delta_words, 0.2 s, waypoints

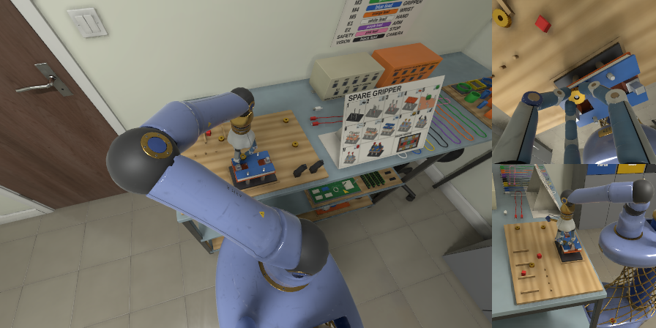R -16 620 437, -1 100 1, 68 1 -73, 17, tips 0 -14 145, 19 6 146, -15 2 145. Base. Head -15 57. Camera 728, 0 84 54, 100 0 0

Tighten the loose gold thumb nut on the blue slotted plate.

R right 3 near 2 tipnear 1 cw 5 close 15t501507496i475498488m518503493 B500500500
